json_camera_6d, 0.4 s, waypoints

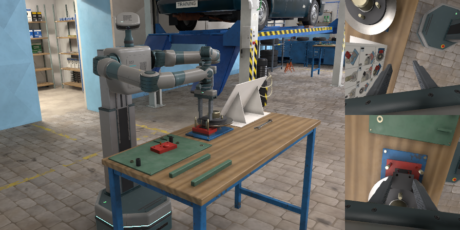R 192 14 1899, 2 96 26, -75 -16 64, 57. L 226 -159 2178, 3 96 26, -95 -5 31, 60. Base. Camera 621, -3 -96 -27
{"right": {"position": [0.192, 0.014, 1.899], "rotation": [-0.663, 0.213, -0.717, -0.748, -0.158, 0.644], "gripper": 0.057}, "left": {"position": [0.226, -0.159, 2.178], "rotation": [-0.313, 0.261, -0.913, -0.949, -0.052, 0.310], "gripper": 0.060}, "base": [0.000, 0.000, 0.000]}

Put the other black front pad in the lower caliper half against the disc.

{"right": {"position": [0.192, 0.026, 1.902], "rotation": [-0.663, 0.213, -0.718, -0.749, -0.157, 0.644], "gripper": 0.048}, "left": {"position": [0.226, -0.159, 2.178], "rotation": [-0.313, 0.261, -0.913, -0.949, -0.052, 0.310], "gripper": 0.060}, "base": [0.000, 0.000, 0.000]}
